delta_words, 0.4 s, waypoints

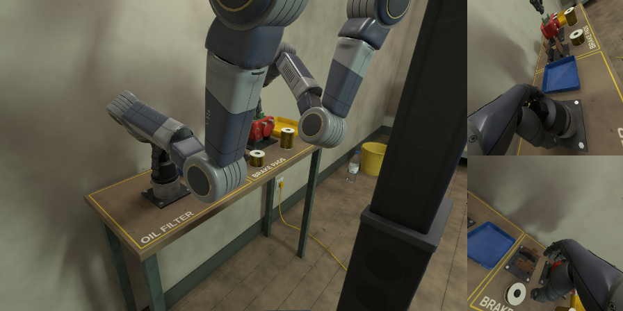R 55 282 933, 0 100 0, -73 0 68, 74, tips 15 2 125, 21 91 126, 4 91 125, -12 92 122, -27 90 109. L -215 387 719, 0 100 -1, -25 -1 -97, 80, tips 15 1 124, 21 -94 126, 4 -95 125, -12 -95 121, -27 -93 108. Base. Camera 496, 0 44 90, 100 0 0

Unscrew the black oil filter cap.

R right 0 close 1t500500499i500500500m500500500r500500500l499503498 L left 2 cw 51 close 10t500494500i500504500m500505500r500505500l500506502 B500500500
